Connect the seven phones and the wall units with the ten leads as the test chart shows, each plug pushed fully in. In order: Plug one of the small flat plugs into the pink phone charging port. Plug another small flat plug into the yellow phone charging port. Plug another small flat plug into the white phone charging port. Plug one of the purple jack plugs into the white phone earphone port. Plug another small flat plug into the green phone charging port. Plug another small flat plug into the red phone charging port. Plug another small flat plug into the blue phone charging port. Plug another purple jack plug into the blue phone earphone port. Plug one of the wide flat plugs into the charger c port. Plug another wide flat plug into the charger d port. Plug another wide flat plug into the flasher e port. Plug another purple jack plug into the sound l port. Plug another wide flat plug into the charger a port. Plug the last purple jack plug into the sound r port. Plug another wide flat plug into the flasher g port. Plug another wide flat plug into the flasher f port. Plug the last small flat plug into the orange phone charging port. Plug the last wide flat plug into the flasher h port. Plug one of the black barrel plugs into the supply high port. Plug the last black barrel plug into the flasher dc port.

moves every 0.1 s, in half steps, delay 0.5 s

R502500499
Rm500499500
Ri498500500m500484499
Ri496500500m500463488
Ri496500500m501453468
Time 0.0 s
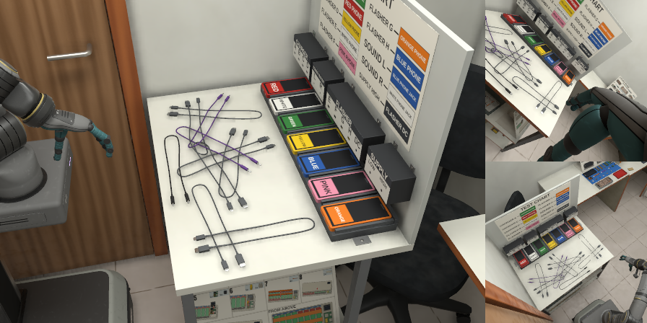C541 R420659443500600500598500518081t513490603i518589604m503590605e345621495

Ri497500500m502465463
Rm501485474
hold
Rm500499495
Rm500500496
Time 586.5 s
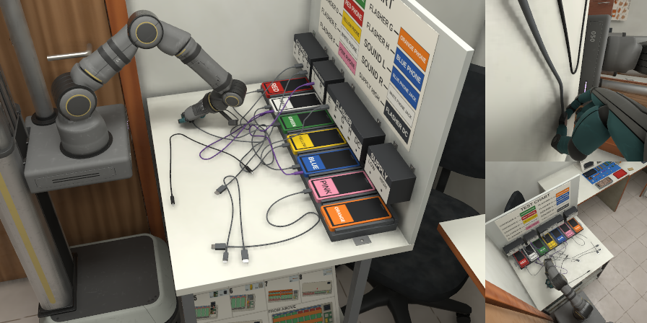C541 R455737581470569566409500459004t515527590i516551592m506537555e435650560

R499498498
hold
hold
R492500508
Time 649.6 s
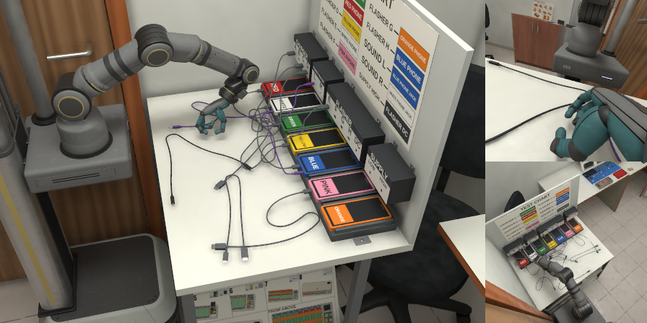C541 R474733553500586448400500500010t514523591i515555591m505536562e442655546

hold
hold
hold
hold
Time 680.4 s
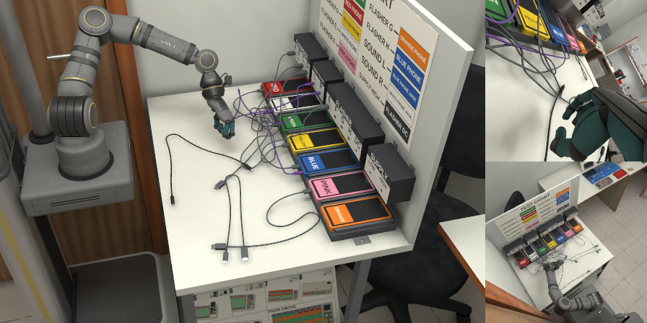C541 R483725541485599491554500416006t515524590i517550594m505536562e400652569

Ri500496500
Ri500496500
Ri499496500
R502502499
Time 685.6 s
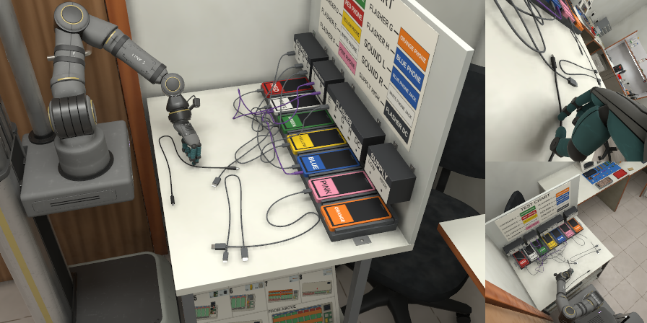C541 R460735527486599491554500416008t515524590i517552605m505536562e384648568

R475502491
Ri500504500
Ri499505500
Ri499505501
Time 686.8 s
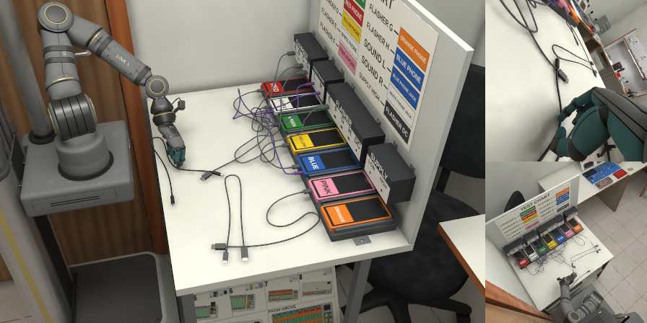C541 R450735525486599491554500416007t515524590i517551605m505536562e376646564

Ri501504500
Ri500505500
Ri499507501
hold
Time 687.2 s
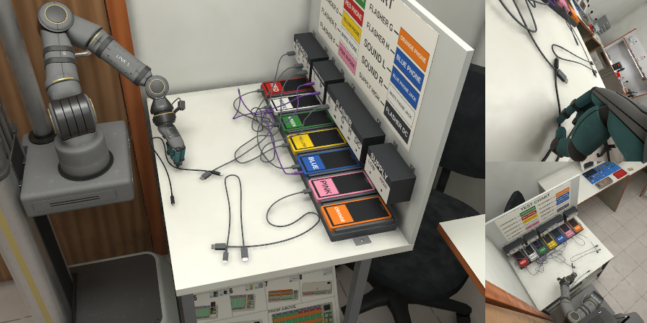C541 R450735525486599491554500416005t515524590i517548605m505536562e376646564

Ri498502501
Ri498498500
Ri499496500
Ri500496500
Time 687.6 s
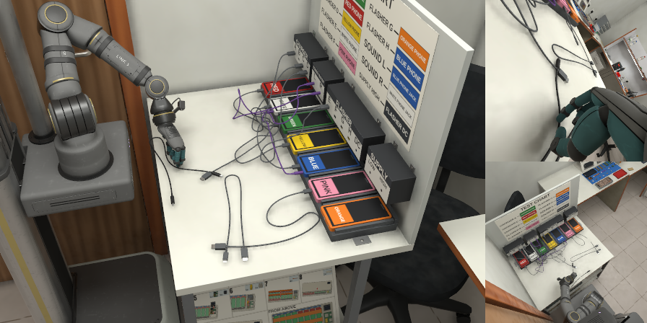C541 R449735525486599491554500416006t515524590i519549604m505536562e376646564

Ri502496500
Ri502498500
Ri502500500
Ri502503500
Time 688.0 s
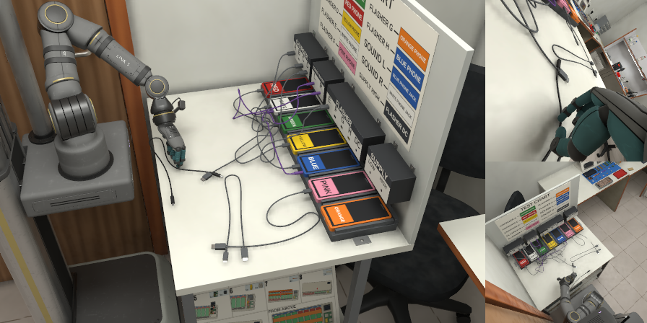C541 R450735525486599491554500416007t515524590i517551605m505536562e376646564

Ri501505500
Ri500506501
Ri499508502
Ri499505501
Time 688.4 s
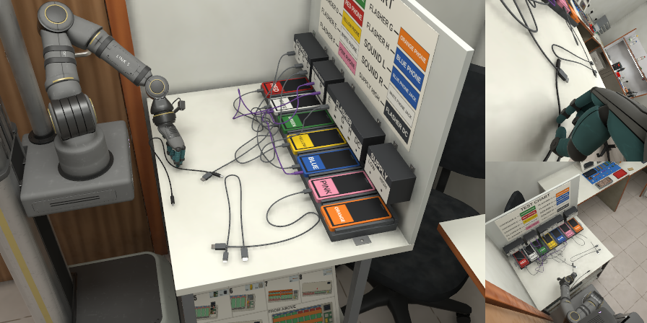C541 R450735525486599491554500416005t515524590i518547605m505536562e376646564

Ri498504501
Ri498501501
Ri499497500
Ri500496500
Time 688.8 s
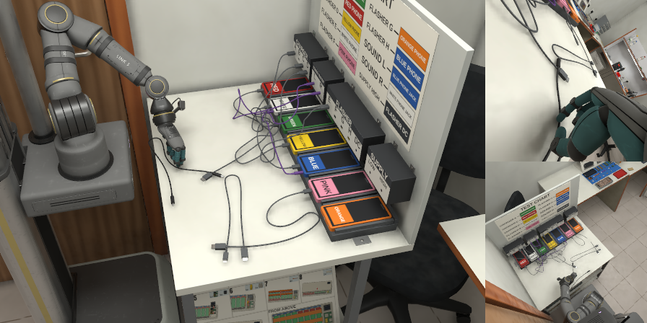C541 R450735525486599491554500416006t515524590i519549605m505536562e376646564

Ri501496500
hold
Ri502498499
Ri502501500
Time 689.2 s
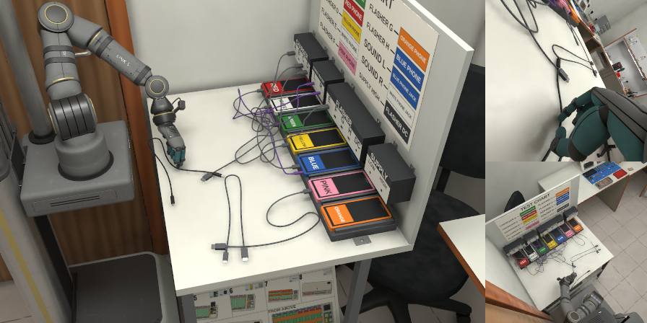C541 R450735525486599491554500416007t515524590i517551605m505536562e376646564

Ri502504500
Ri501504500
Ri500504500
Ri499506501
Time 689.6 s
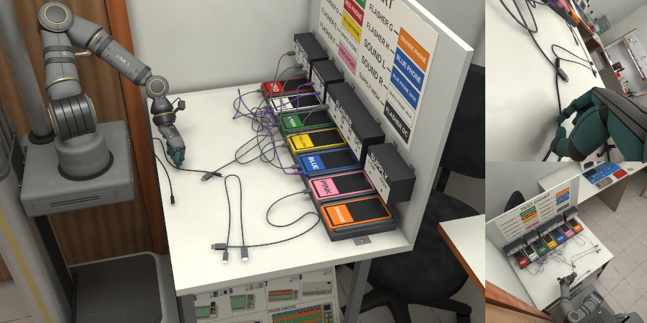C541 R450735525486599491554500416006t515524590i517548606m505536562e376646564

hold
Ri498502501
Ri498498500
Ri499496500
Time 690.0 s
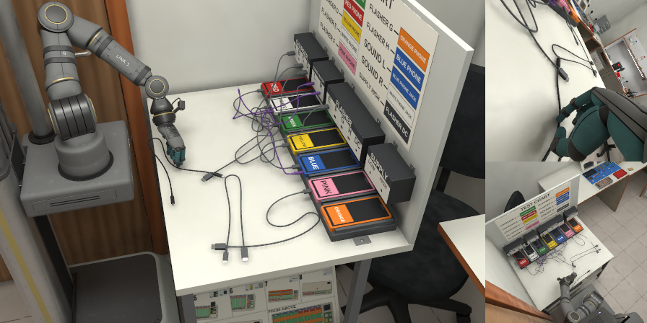C541 R450735525486599491554500416006t515524590i519548605m505536562e376646564

Ri500496500
R501496502i501496500
R505490507i502498500
R510476509i502501500
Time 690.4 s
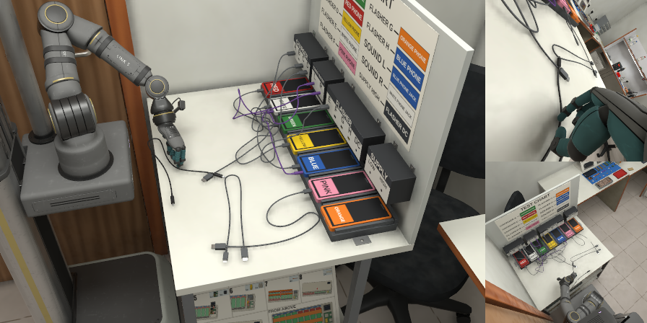C541 R450735525486599491554500416007t515524590i517551605m505536562e376646564

R518464507i501503500
R528452499i500503500
R536446489
R531458487
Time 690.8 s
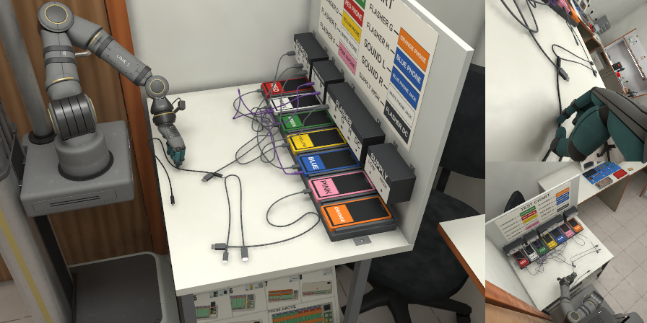C541 R450735525486599491554500416005t515524590i517547605m505536562e376646564

hold
hold
hold
hold
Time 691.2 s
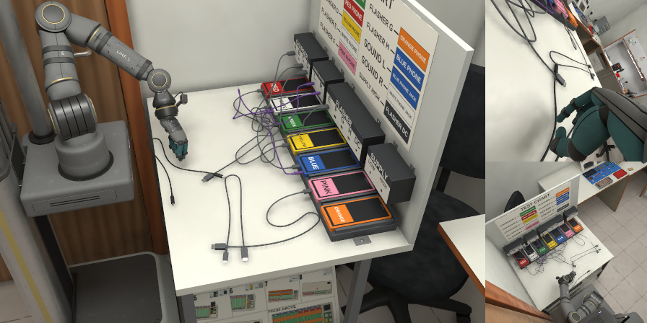C541 R453729526485599491554500416006t515524590i518549605m505536562e376645563

hold
hold
R514482477t499496500i498513501
R527462456500504500500i495523492
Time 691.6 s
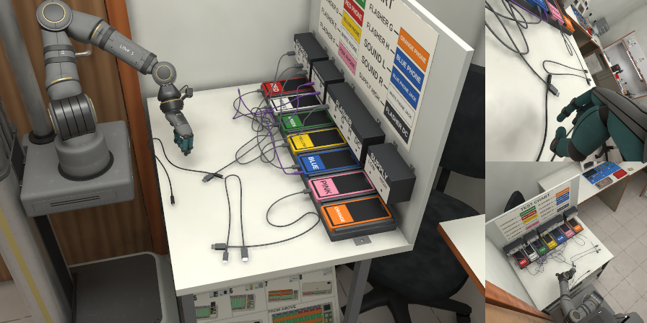C541 R456725525485598491554500416006t515524590i518550605m505536562e377644563

R538452436502516495500i495516486
R539454429506532489500i497507487
R539462429507546482500i499496493
R538466431508556479500i500492498
R536472432505560476500t501502500i500500499
R536476432505562476500t501500500i500499500
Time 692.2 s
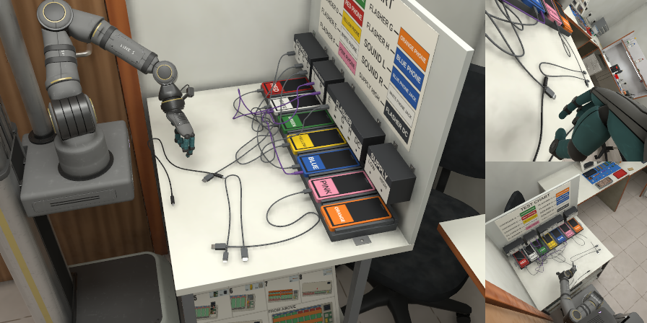C541 R459721520485599491553500415017t514521590i515565601m505536562e380642562

R536482432502562475500t500498500i500499500
R538484431500562474500t500501499i501494499m500500499
R538488431496560476500t500505499i501491498m500500497
R538490431494560476500t500499500i500500501m500501500
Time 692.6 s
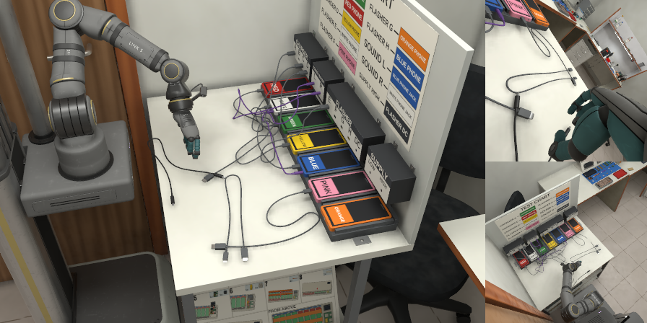C541 R465714509494600499528500404017t514520590i514562591m505536562e391643563

R540492431494560476500t500502500i500499500
R540496431492560475500t500497501i500502501m500500502
R541500432488560477500
R540502435486562478500
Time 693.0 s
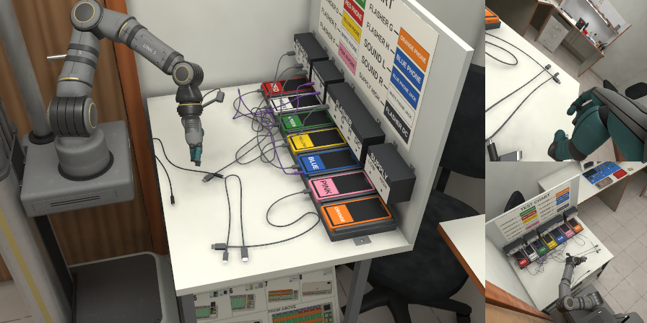C541 R471711498507600500495500400016t514520590i514561591m505536562e402645565

R538506436484562478500t500499500
R539510438483560481500
R538516440481560482500
R536518443480560485500
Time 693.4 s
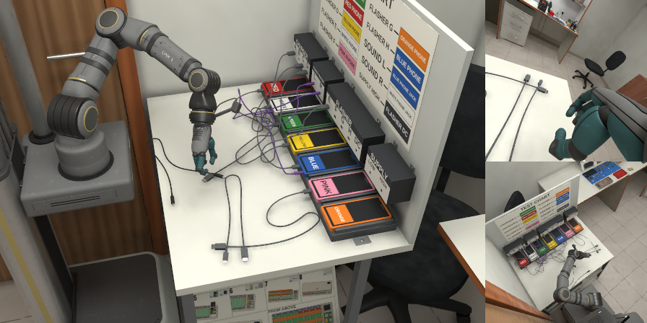C541 R478709486520598491459500409013t514522590i514558591m505537562e417652564

R535522446478560485500
R534526448477560488500
R532530453478560490500
R530538454479558492500
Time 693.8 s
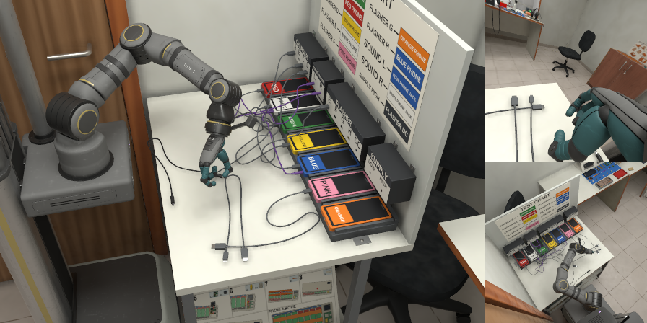C541 R485710474525593474429500430015t514520590i514559591m505537563e432662559

R531556452481548495500
R533574449486536497500
R526582458493520499500
R515576474
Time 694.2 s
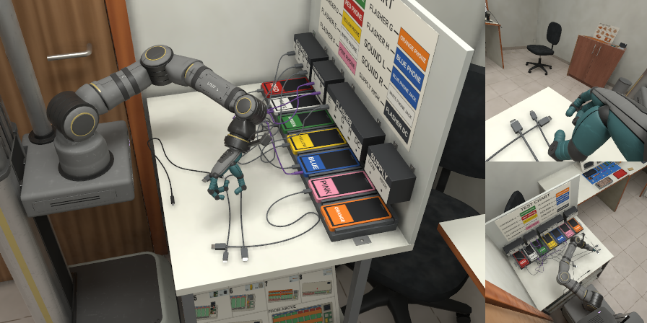C541 R491713464519586453408499461015t514520590i514559591m505537563e445673548

R508550488
R503524497
hold
hold
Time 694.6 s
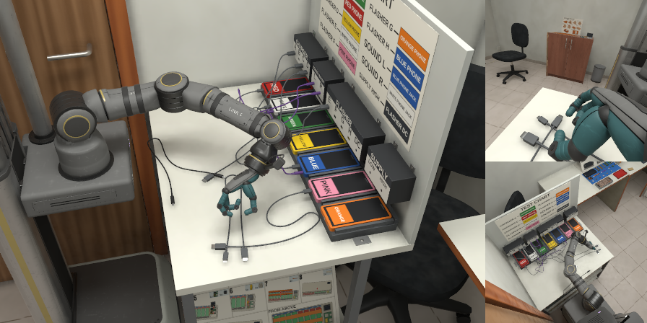C541 R496722455505579439400499491015t514520590i514559591m505537563e454683530

hold
hold
hold
hold
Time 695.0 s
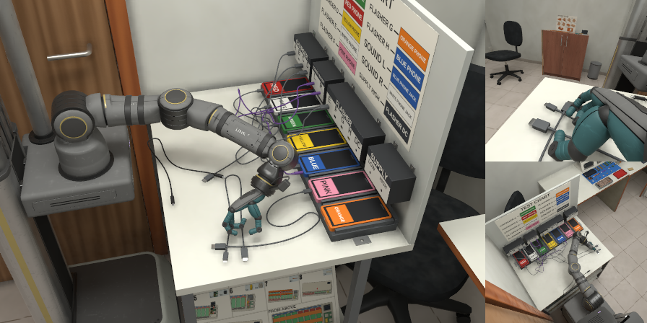C541 R498732452503579438400500495015t514520590i514559591m505537563e456688523

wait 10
R502504484497500499500t500502500i500498500
R502508469496500500500t500504499i500496499m500500499
R503514457496498500500t500502500i500498500m499500500
R503520457496498500500t500504499i500496499m500500499
R503526466t501509497i502491497m500500497
R501528478497500499500t500499501i500501501m500500501
